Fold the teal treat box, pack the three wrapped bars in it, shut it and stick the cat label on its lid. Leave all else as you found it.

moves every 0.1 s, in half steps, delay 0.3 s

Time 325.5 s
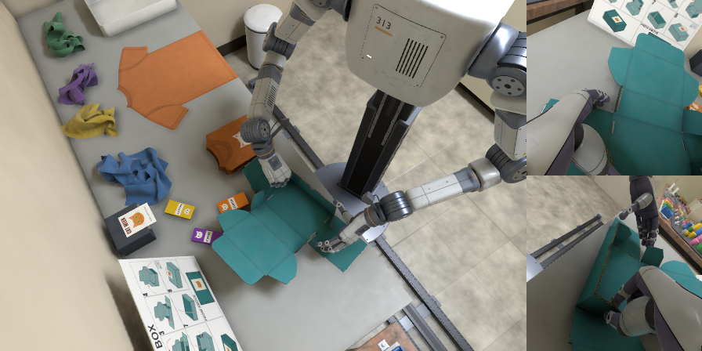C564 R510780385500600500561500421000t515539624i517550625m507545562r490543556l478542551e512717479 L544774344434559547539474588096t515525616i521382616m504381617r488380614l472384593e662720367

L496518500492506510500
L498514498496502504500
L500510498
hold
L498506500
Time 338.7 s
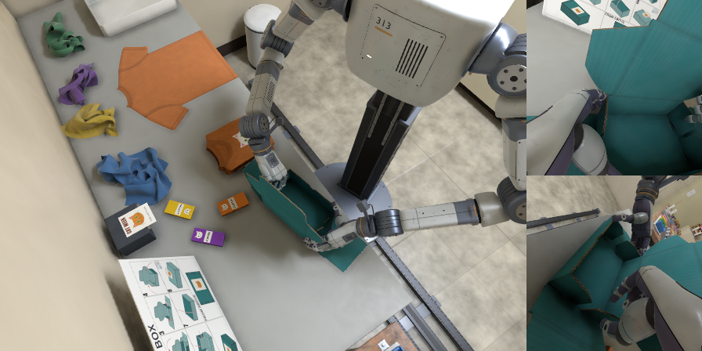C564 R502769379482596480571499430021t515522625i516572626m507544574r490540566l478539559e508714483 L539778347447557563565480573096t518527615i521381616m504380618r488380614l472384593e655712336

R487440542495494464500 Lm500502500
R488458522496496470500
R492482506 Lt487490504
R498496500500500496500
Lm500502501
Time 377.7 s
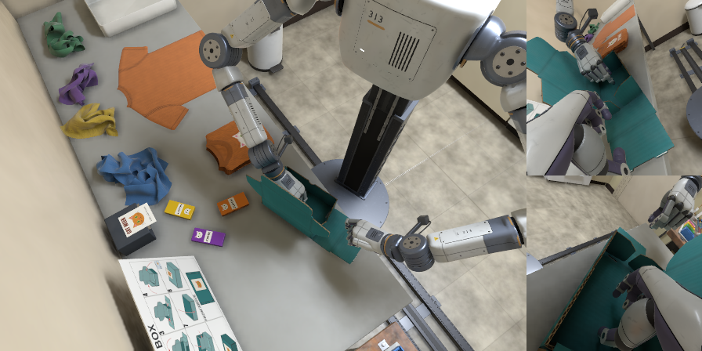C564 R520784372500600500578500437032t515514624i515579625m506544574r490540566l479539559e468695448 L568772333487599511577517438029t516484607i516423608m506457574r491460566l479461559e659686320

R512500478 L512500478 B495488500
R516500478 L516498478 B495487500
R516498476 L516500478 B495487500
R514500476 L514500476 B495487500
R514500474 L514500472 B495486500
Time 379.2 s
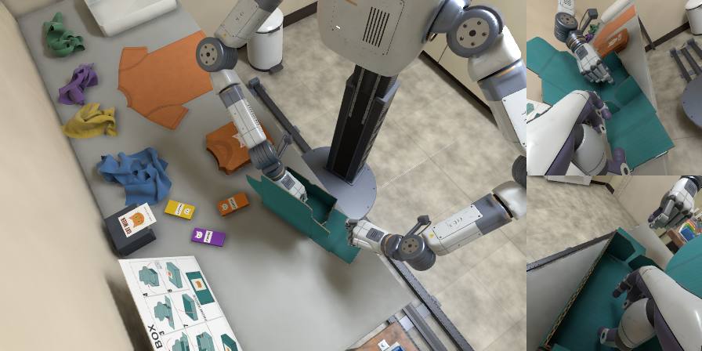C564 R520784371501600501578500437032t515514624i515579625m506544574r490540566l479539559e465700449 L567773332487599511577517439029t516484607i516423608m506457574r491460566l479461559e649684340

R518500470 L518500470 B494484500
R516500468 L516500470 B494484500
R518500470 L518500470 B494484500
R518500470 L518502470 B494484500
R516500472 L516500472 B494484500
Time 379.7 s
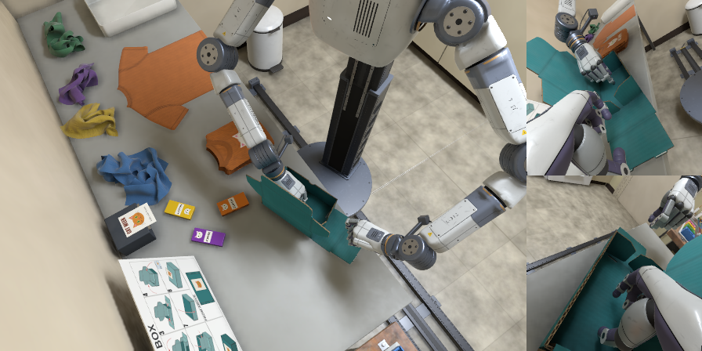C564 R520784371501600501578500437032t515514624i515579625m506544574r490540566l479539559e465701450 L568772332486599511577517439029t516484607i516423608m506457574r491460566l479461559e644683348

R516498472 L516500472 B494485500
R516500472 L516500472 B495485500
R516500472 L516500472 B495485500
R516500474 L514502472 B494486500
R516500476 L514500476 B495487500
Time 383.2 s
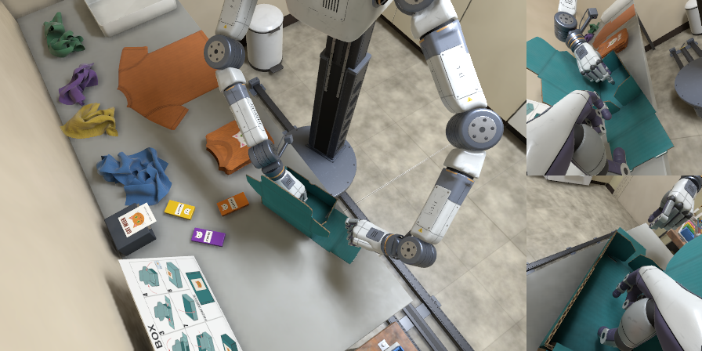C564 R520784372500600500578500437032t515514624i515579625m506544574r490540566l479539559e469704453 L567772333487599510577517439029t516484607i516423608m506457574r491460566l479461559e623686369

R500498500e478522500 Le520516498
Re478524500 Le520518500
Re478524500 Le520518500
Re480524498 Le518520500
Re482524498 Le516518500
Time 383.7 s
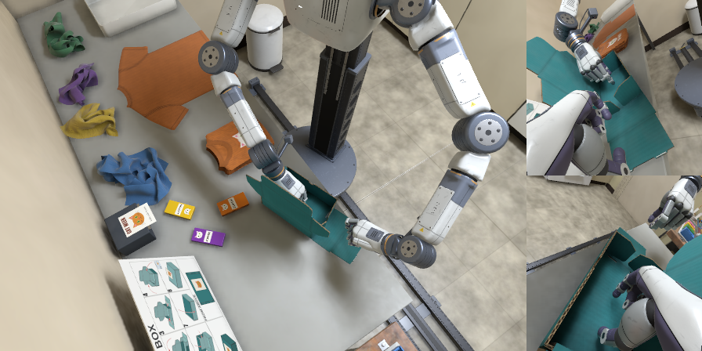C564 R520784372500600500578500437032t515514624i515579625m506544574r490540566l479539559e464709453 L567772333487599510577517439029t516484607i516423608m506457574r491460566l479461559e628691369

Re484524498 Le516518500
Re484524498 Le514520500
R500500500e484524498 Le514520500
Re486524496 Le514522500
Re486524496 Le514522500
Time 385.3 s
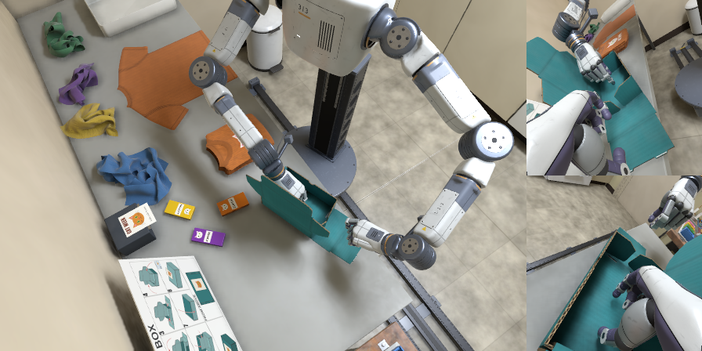C564 R520784372500600500578500437032t515514624i515579625m506544574r490540566l479539559e454723452 L567772333486599510577517439029t516484607i516423608m506457574r491460566l479461559e637702369

R500528502 L500560492
R500520502500500502500 L502552494
L504544494
Ri501502500 L502534496
Rt501501500 L498522498
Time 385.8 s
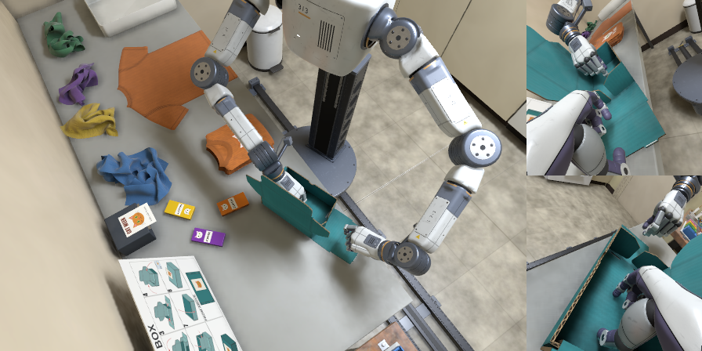C564 R520787372501600500578499437035t514511624i515580625m506544574r490540566l479539559e455725452 L568785331486598511576517438029t516484607i516423608m506457574r491460566l479461559e630710368

Ri501503500 L498510498
hold
Rt500502501i500503501
Ri500503501
L498504498
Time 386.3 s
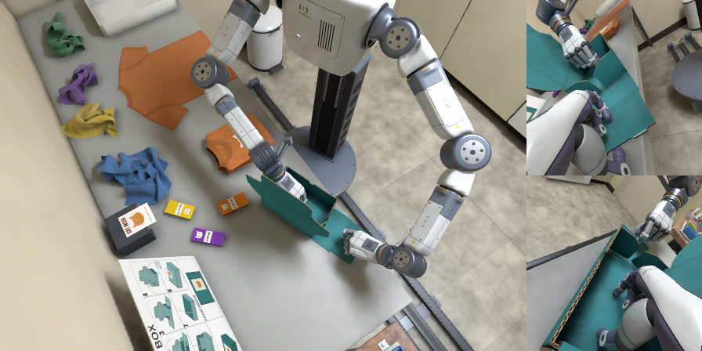C564 R520787372500600499578500437035t515512624i515580625m506544574r490540566l479539559e455725452 L568791331486599510577517438029t516484607i516423608m506457574r491460566l479461559e629712368

R498524502i500504500 L490504506
R498526502 L484504512502500500500
Ri500505500 L488504508
L492502502t500499499
L494494500506500506500t500498499
Rt500503500i500506501 L494482500510500512500t500497499
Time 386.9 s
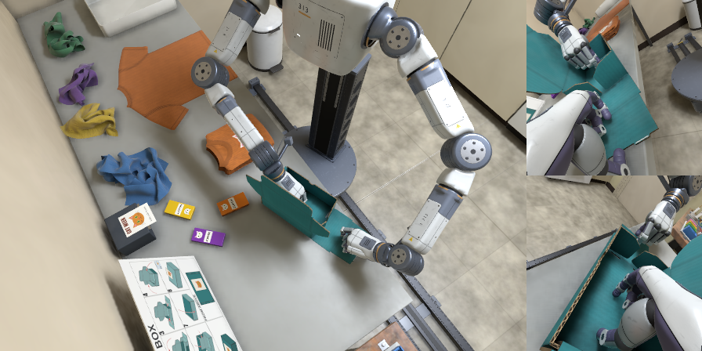C564 R520787372500600500578500437035t515512625i515580625m506544574r490540566l479539559e456725452 L567791332487599510577517438030t516485607i516423608m506457574r491460566l479461559e629712368

L494474500512500514500
Ri500507501 L492472502512502512500t500496498
L488474506
L482472510
Rt500504500i500508500 L478472516502500502500
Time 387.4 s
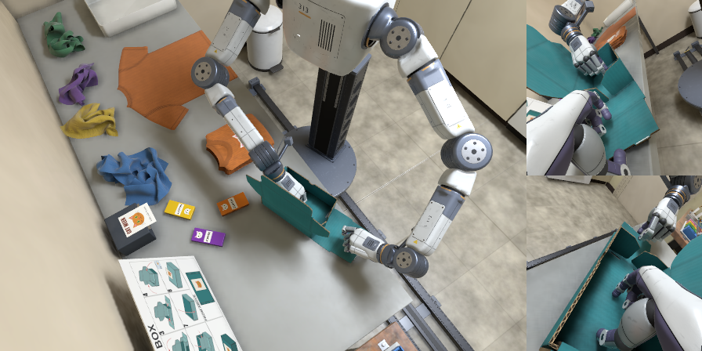C564 R520787372500600499578499437035t515511625i515579626m506544574r490540566l479539559e455725452 L566786332479596517575527440030t516485608i516423608m506457574r491460566l479461559e629712368

Ri499509500 L474472520
L468476524
Ri499509499 L462482525t500497499
Rt500504499 L458488531t500498499
L458496531
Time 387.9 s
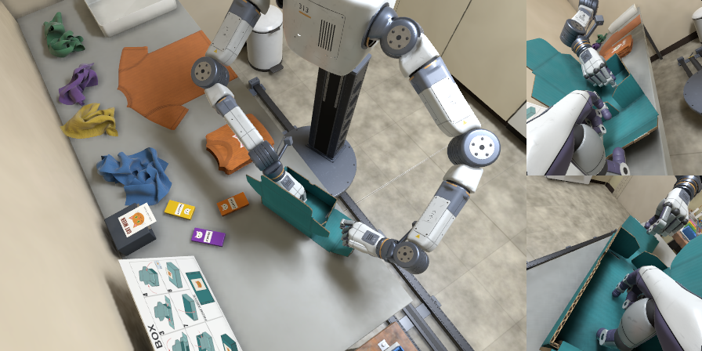C564 R520787372500600499578499437035t515512625i515580626m506544574r490540566l479539559e455725453 L562777336478596517575528440028t516483606i516423608m506457574r491460566l479461559e633708369

R498526502i500501500 L474502518t500502500
Rt501510500i501491501m500500499r500501498l500500499 L492508504502500502500
Rt501516499i501483500m500500497r500500497l501500497 L516516486506500510500t500503501
Rt502518499i502481499 L538524477508500516500t500504501
Rt502522497i502478497m500500497r500500497l501500497 L552530485502502522500
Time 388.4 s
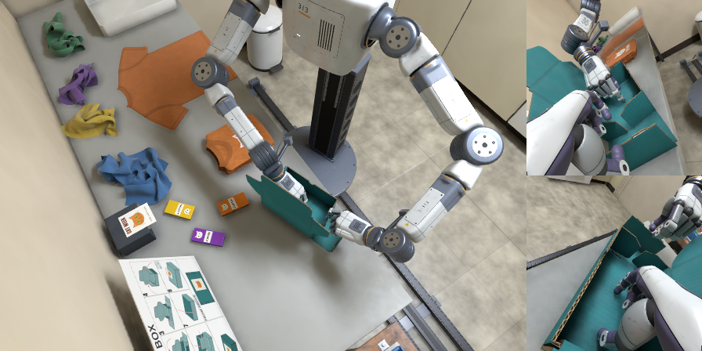C564 R520787372500600499578500437038t515512624i515586625m506544574r490540566l479539559e456725452 L555774342477596518574529440025t516480605i516423608m506457574r491460566l479461559e634707369

Rt501512499i502485498m500500497r500500497 L558534499496502524500t502506502
Rt500506500i500498500m500500497l500500498 L558534509494502526500
Rt499493501i498514502m500499504r499500502l500500502 L554528511492502526500t506504501
Rt499489501i498517502m500500506r500500503 L534518507496502516500t506502500
Rt499487501i498519502m500500505 Lt504500500
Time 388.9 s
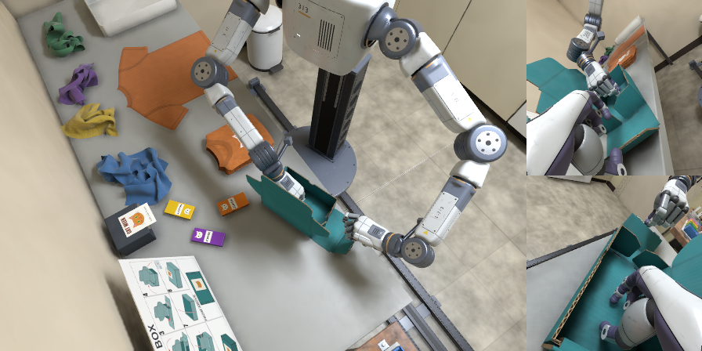C564 R519787372499600500578501437018t516521623i516565623m506544569r491540561l479540555e456725452 L567778339460590516567541438030t513485607i516423608m506457574r491460566l479461559e639708373

Rt499487501i499519501r500500502l500500502 Lt500498500
Rt499487501i499519501r500500502 L498502496500500500500t498498499
Rt499488500i499517500l500500502
Rt499489500
Lt500501503i499497505
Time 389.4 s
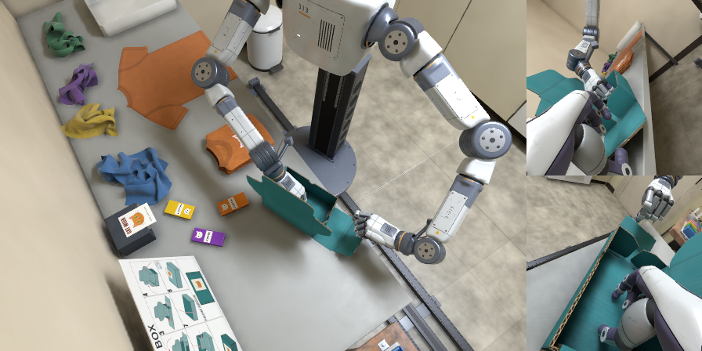C564 R520787372500600499578500437033t515515624i515583625m506544574r490540565l479539558e456725452 L571780341453587514563544436029t517484607i516423608m506457574r491460566l479461559e641708375

Ri501504500 Lt503509512i498488514
Ri501498500 Lt500518516i499478515
Rt500497501i501496501 Lt496523512i500477509
Rt500499501i500494501 Lt498518504i501487502
Rt501500501i501493501 Lt500510500i501495500
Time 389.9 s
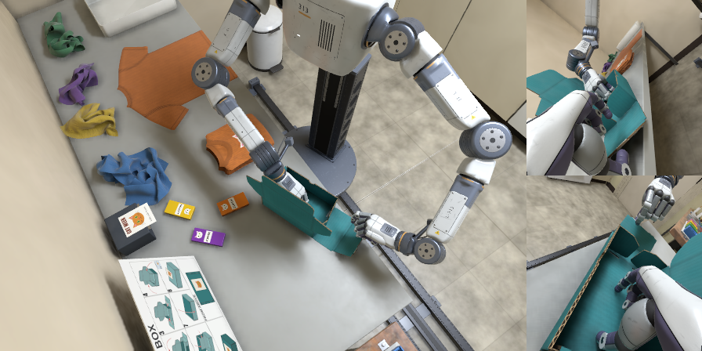C564 R520787372500600500578500437045t515507624i515591625m506544574r491540566l479539560e456725452 L571780340453587514563544436046t518493619i514408622m506457574r491460566l479461559e641708375

Rt501502500i501492500 Lt500504499
Rt501504500i501491500
Rt501505500i501489499
Rt501506501i501488500 L498502500t500495501i500504501
Rt501508500i501488500 L492504508500498500500
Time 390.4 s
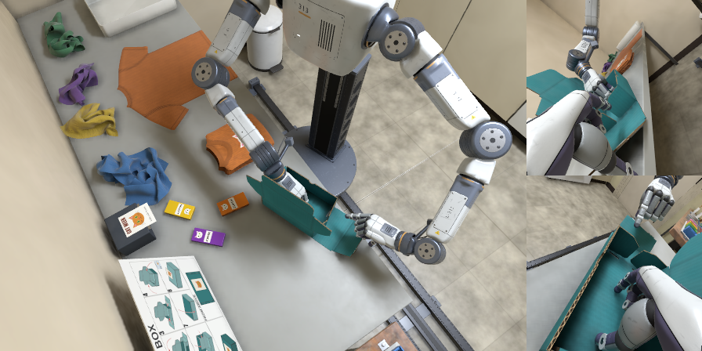C564 R520787372500600499578500437046t515506624i515589625m506544574r491540566l479539560e456725452 L571780340453587514563544436071t515512623i515395624m506457574r491460566l479461559e641708375

Rt501508500i501490500 L486504516502496502500t500495501
Rt501509500i501490500 L482504518t500499500i500501500
Rt501511500 L484504516502498502500t500495500i500506500
Rt501512500i501489500 L488504512502500502500t500490502i500512503m500500499r500500499l500500499
Rt501513500 L490504506504500504500t500497501i500503501m500499500l500500501
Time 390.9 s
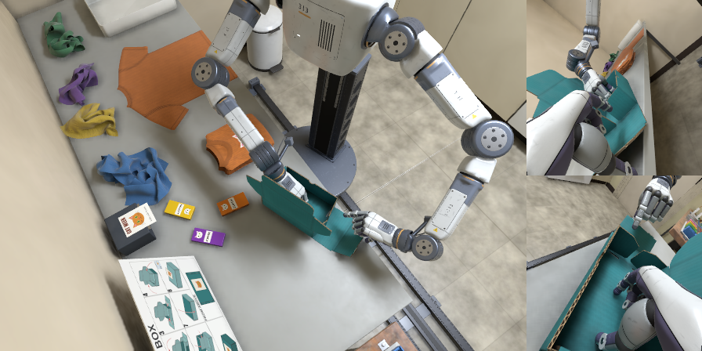C564 R520787372500600499578500437042t515506624i515584625m506544574r491540566l479539560e456725452 L569780344452587514564545438063t515506624i515399625m506457574r491460566l479461559e642708375

Rt501514500i501489500 L492506502504500504500t500488501i500513501m500500499r500500498l500500499
L494506500504502504500t501480500i501519500m500500497r500500497l500500497
Rt502515499 L492504500t501469498i501529498l501500497
Rt502514499 L490504502502500504500t502473497i502525496m500500497r500500497l501500497
L492504502504500504500t499511499i499488499m500500503r500500502l500500502
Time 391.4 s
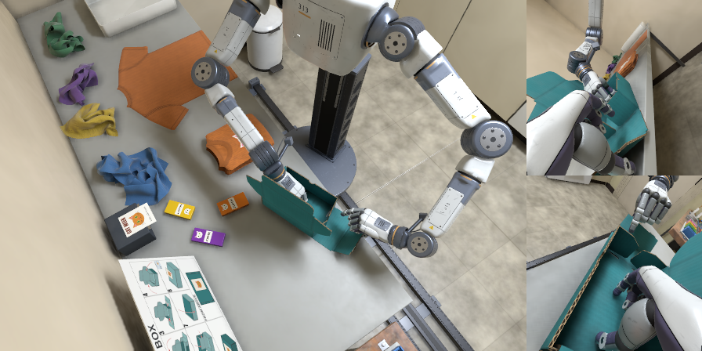C564 R520787372500600499578499437038t515509625i515580625m506544574r491540566l479539560e456725452 L566781346450585516562549439039t515491626i516417627m506456573r491460564l479461558e642709376

Rt501510499 L490500506504502504500t499512499i498487500m500500502
Rt501507499 L480484512504502504500t499523498i498479500m500500502
Ri501495500 L474464516506502506500t499517498m500500502r499500502l500500502
Rt500503500 L470450520t499513499l500500501
Rt500500501i501496500 L468444522504500504500m500500501
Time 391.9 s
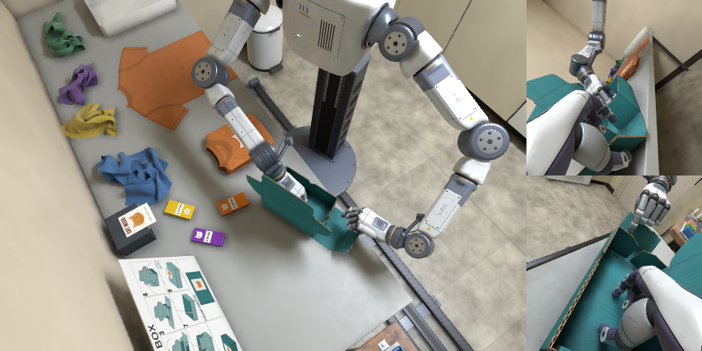C564 R520787372501600499578499437028t516518624i515578625m506544574r491540566l479539560e456725452 L564780348447583519560552440037t516490624i515420625m506456573r491460565l479461559e641710376

Rt500499501i501497500 L462448525t498499500
Rt500497501 L456458529t498495500
Rt499496501i500498500 L449468533t499493500
Rt499494501 L449480535t499492501
Rt499493501i500499500 L451490535t499493500
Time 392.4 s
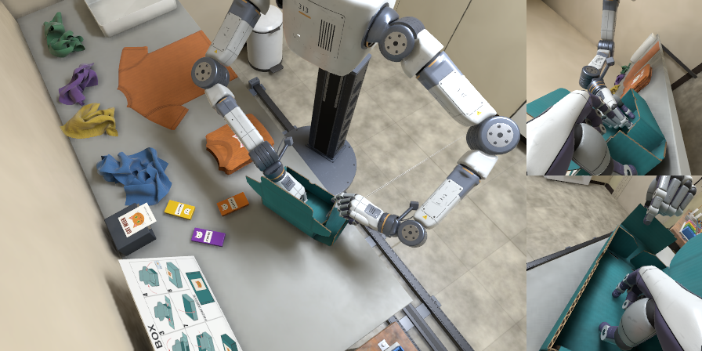C564 R520787372500600499578499437026t516519624i515578625m506544574r491540566l479539560e456725452 L554766355445581521558556441053t515503623i515413625m506456575r490460566l479461560e645704376

Rt499492501i501500500 L458500529t499494500
Rt499490501 L474504516t500495500
Rt499489501i501501500 L498506498t500497501
Rt499488501i501502501 L528506472
Rt498486501 L555506453t501499501
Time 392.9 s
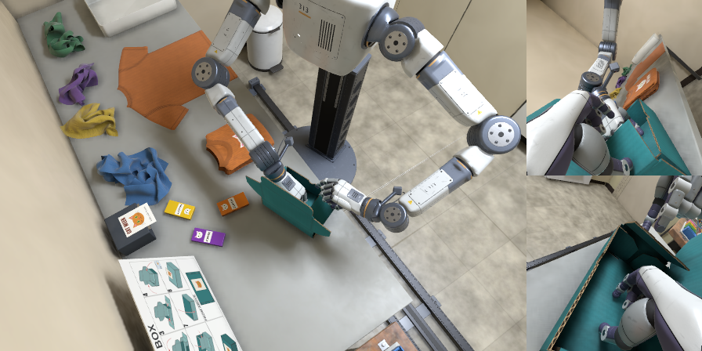C564 R520787372500600499578499437027t516519624i515578625m506544574r491540566l479539560e456725452 L544762363445581521558555441043t514493623i515413625m506456575r490460566l479461560e644704375

Rt498485501i500503501 L565508445500500500500
Rt498486500i500504500 L561502447498500498500t501500500
Rt499487500i500505500 L553480451494498492500t500502500
L545460459490498488500
Ri500506501 L524470476494498490500t500502500
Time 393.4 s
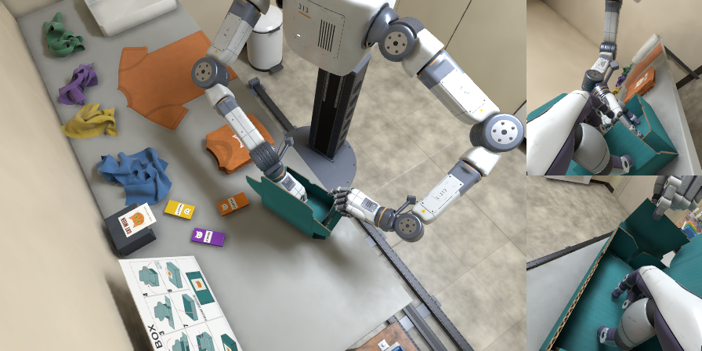C564 R520787372500600499578500437033t515513625i515578626m506544574r491540566l479539560e456725452 L557763353445581521558555440041t515491624i515413625m506456575r490460566l479461560e646702376

Rt500494500 L506492490
Rt500497499i500506500 L498502496500500500500
Rt500499500i500506500
Rt500501500i500506500
Rt500502500
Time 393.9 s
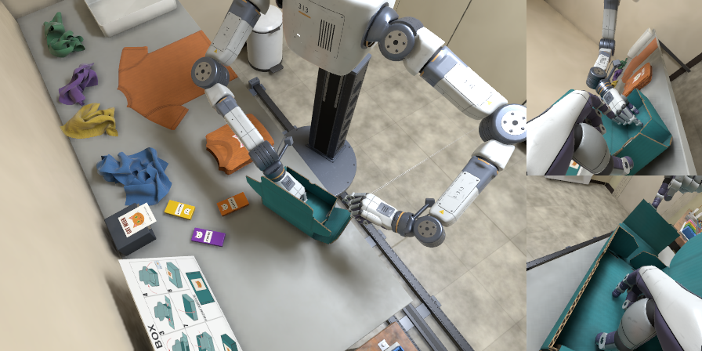C564 R520787372500600499578499437041t514505624i515580626m506544574r491540566l479539560e456725452 L563757348450585516562549439043t515493624i515413625m506456575r490460566l479461560e648696377

Rt501503500i500506500
Rt501505500 L500504494
Rt501506500i500506500 L500506492
Rt501506501
Rt501507501
Rt502508501
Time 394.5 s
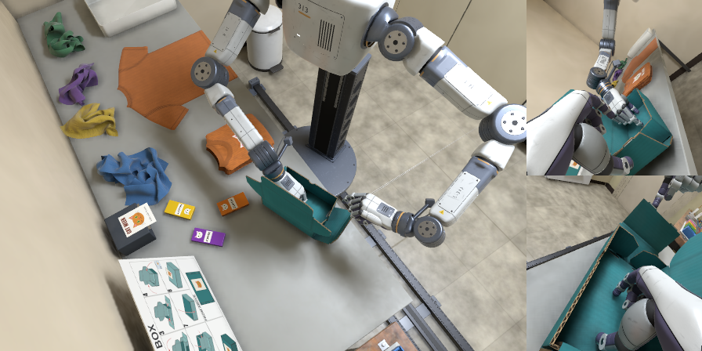C564 R520787372500600499578499437041t514507624i515581625m506544574r491540566l479539560e455725453 L563757347449585516562549439043t515493624i515413625m506456575r490460566l479461560e648696377

Rt502509500i499505501
Rt502510500 L512506472506500494500
L535510433512498486500
Rt503510500 L541532425514498488500
Ri500504500 L535560447512500498500
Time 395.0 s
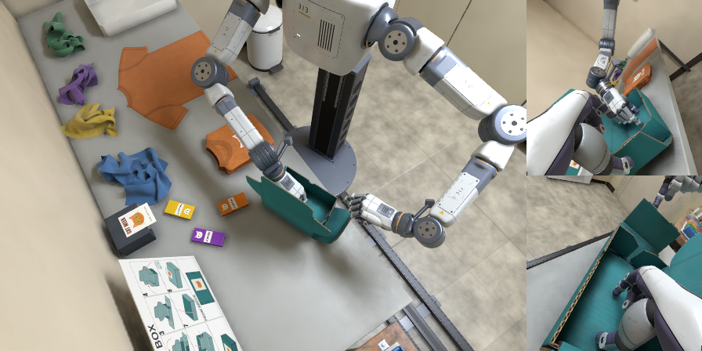C564 R520787372500600499578499437039t515509624i515582626m506544574r491540566l479539560e455725453 L564758346451585517563549439043t515493624i515413625m506456575r490460566l479461560e647697376

L516576478510502506500
Rt502508500 L496572498508502508500
L478552514508502510500
L464522523508502510500
Ri499504500 L454500531508502510500
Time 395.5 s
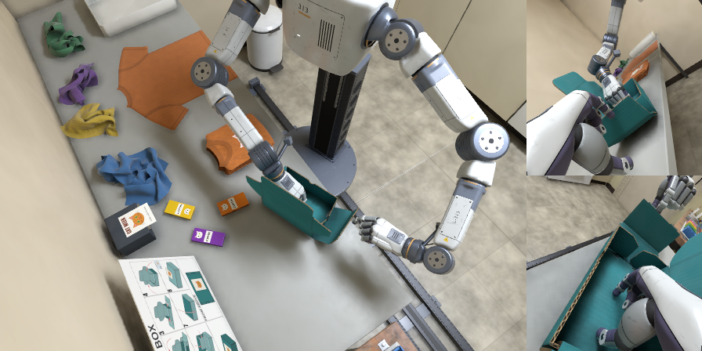C564 R520787372500600499578500437035t516512624i515582626m506544574r491540566l479539560e455725453 L571771336451583526563554445043t515493624i515413625m506456575r490460566l479461560e636711372

L449488533508500510500
L449490535508500510500
L449498535510502510500i500499500
L449508537508502508500
Rt502507500i500503500 L453514537506500506500t500499500i500501501
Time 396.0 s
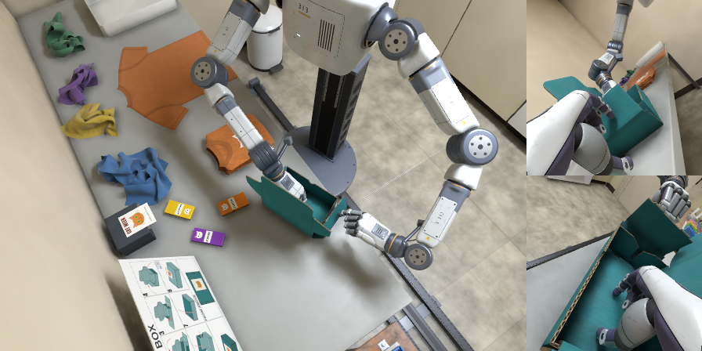C564 R520787372500600499578500437035t516513625i515582626m506544574r491540566l479539560e455725452 L559771345444576532557564448043t515493624i515414625m506456575r490460566l479461560e635715373

L459514535502500502500t500497500i500504500
L460508531498500498500t500489500i501512500m500500498r500499498l500500498
L470506522496500496500t501480499i502521498m500500497r500500497l501500497
L486504508t500501500i500497500m500500501r500500501l500500501
Rt501507499i499503500 Lt500505500i500489500m500500502r500500502l500500502
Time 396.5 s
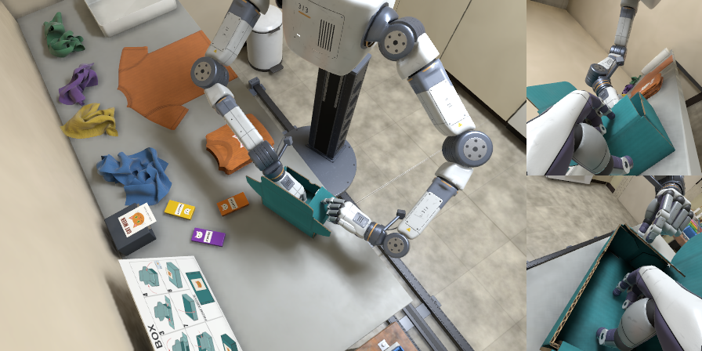C564 R520787372500600500578500437035t516512625i515582625m506544574r491540566l479539560e455725452 L546773356441573535554568450037t515489624i515419625m506456574r490460566l479461559e634718375

Lt500505500i499486500
Lt500503500i500492500
Lt500502500
Ri500502500
L500506496500498496500t500494500i500505500m500500499r500500499l501500499
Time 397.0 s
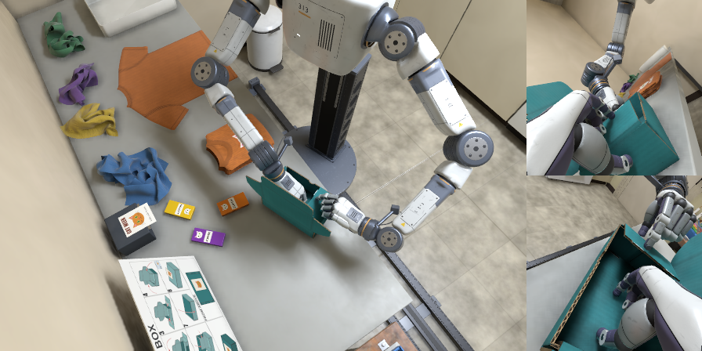C564 R520787372500600499578499437036t516512624i515582625m506544574r491540566l479539560e455725452 L545773357442574534555566449042t515492624i515413625m506456575r490460566l478461560e634718375

L498510498490498486500t501489500i501510500m500500497r500500498l501500498
L496512500480496476500t501491500r500500497l501500497
Rt501507501 L494512500478496472500t501493500m500500497r500500497
Ri500502501 L494514500478496472500t501493499i500506500m500500498l500499498
L496514498480496474500t501493500i500506500m500500498r500499498
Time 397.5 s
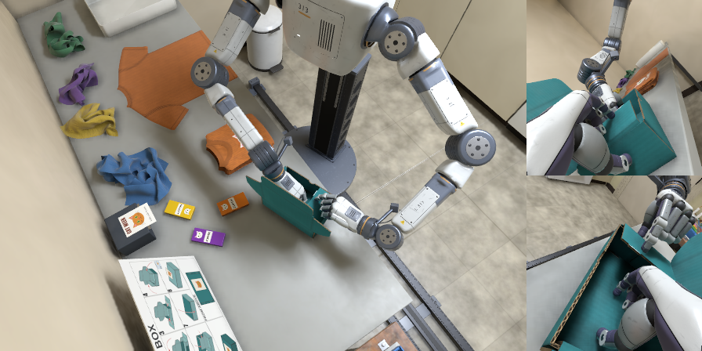C564 R520787372500600499578500437036t516512624i515582625m506544574r491540566l479539560e455725452 L544774357449582528562557445036t515487624i515417625m506456572r490460564l479461558e636714374

Rt501507500 L496514496484496478500t502493500i500507500
Ri500502501 L498512496486498482500t502494499i500507499
L500512496488498486500t501493499i500507499
L500510494494498492500t501493499i500507499
L502508494498500496500
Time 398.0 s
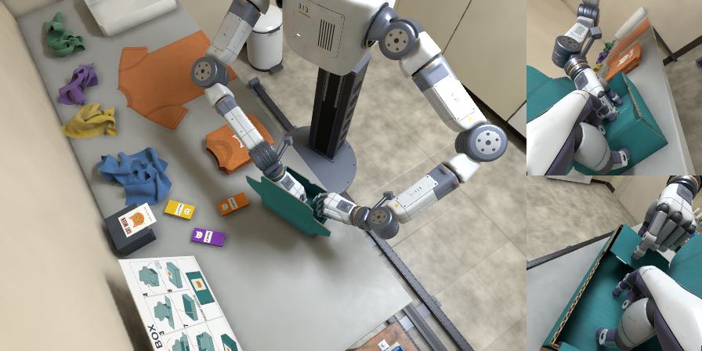C564 R520787372500600499578500437035t516512625i515581626m506544574r491540566l479539560e455725452 L544777357469594511573532440027t515481624i516422625m506456570r490459562l479460556e638708373

Ri500502500 L502508492500500498500t501494500i500506500
L504506492500500498500
L504506492500500498500t501495500i500506500
Ri500502499 L502506492500500498500t501493499i500507499
Rt501507499 L502508494t501492499i501508499m500500499r500500499l500500499
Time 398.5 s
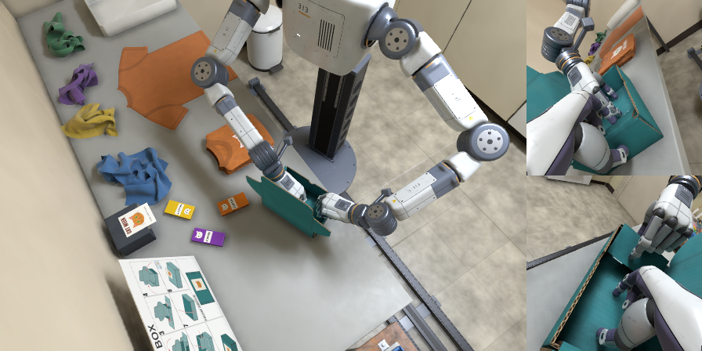C564 R520787372500600499578499437035t516512625i515581626m506544574r491540566l479539560e455725453 L546778356473596507575525439020t515477624i515427625m506456570r490459562l479460556e638707372

L504506492500500498500i501509498
L504506492m500500499
Li501510498
Ri499500501 L504508492m500500499
hold
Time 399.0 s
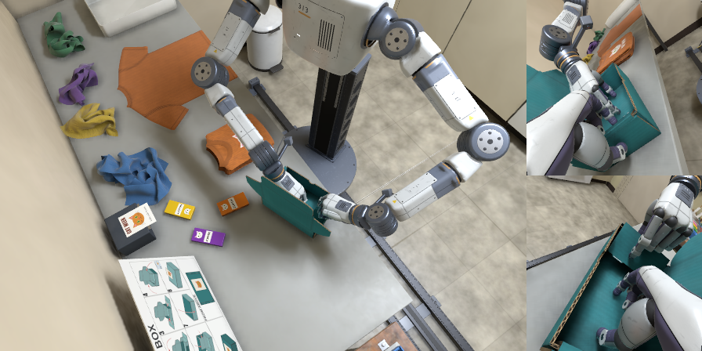C564 R520787372500600500578500437036t516512624i515582625m506544574r491540566l479539560e456725452 L546779355475597507575524439016t515473624i515427625m506456569r490459561l478460555e638707372

L504508492t501498500i501509499
Rt501506500 L506508490
hold
Rt500504501 L506510490m500500501
L506516490i501511498
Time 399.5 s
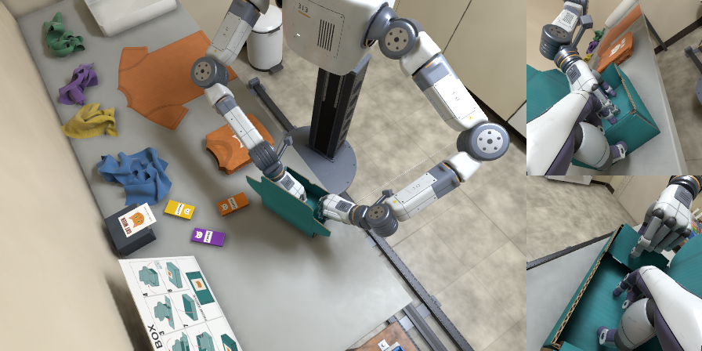C564 R520787372500600499578499437033t516514624i514581625m506544574r491540566l479539560e455725453 L547779355475596507575524439015t515472624i515426626m506456568r490459561l478460555e638707372

Rt500503501i501500500 L506524492l501500501
Rt500502500 L506530492m500500502r500500501
Rt500501500 L506534490498498498500t500498499i501509498
L506538492496498492500i501508499
Rt500500501i501499500 L506538492494498488500
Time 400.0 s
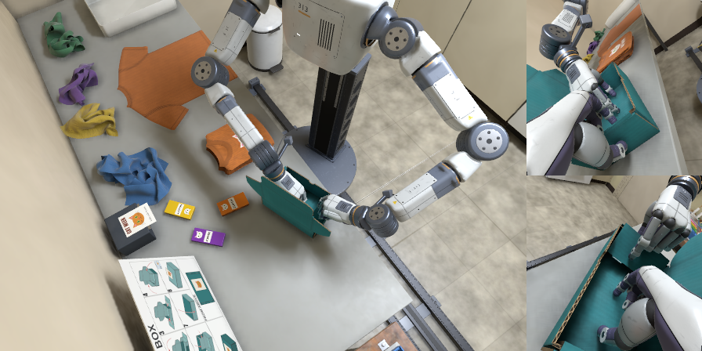C564 R520787372500600499578500437032t516515624i514582625m506544574r491540566l479539560e456725452 L546779355474596507575525439015t515471624i515427625m506455566r490459561l479460556e638708372

Rt500499501 L506540492494498486500
Rt500498501i501498501 L506542492494498486500
L506542492494498488500
Rt501497500 L508544492496498488500
Rt501497500i501499500 L508544492496498486500t500497500i500504499
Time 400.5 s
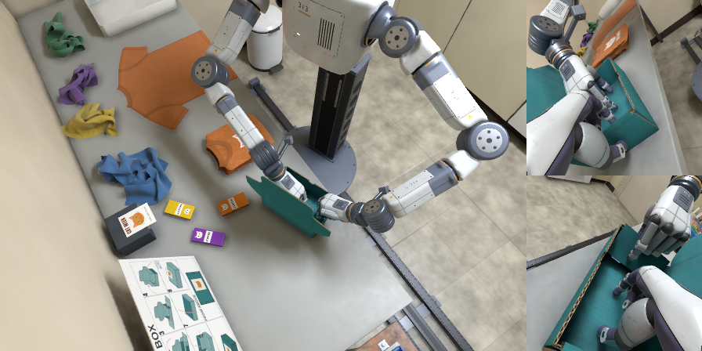C564 R520787373499600499578500437032t515515625i515582625m506544574r491540566l479539560e456725452 L546781355482598499577514438013t516471623i516431625m506454562r490459562l479460556e638707371

Rt501496500 L508544492496498488500
L508544492500498492500t500496500i500504500
Rt501495500 L510542490t500495499i500505500r500500499
Ri501499500 Lt500493498i500506499m500501508l500500499
Rt501495500 Lt501491498i501508498r500499498
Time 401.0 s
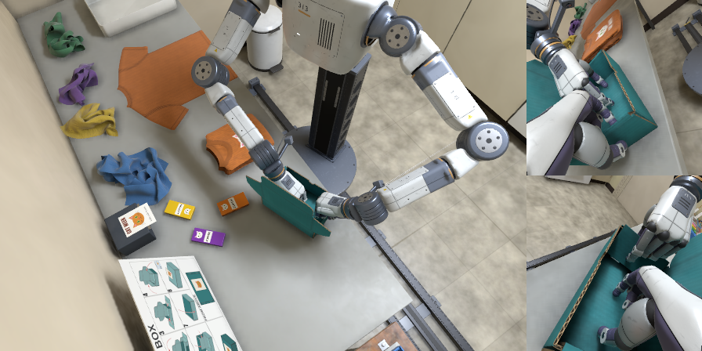C564 R520787372500600499578499437033t515514624i515581626m506544574r491540566l479539560e456725452 L546781355490599492579503439011t515471624i516434624m506456560r490459562l479460556e637706370

L512538490506500500500t501490498i501509498m500500507l500500499
Rt501494501 L514528490512502506500t501489498i501509498
Ri501500500 L514518488518502514500t501487497i501511497l500500499
L514508488520502520500t501486496i502513497m500501506r500500499
L514502488520502520500t501484495i502514496l500499499
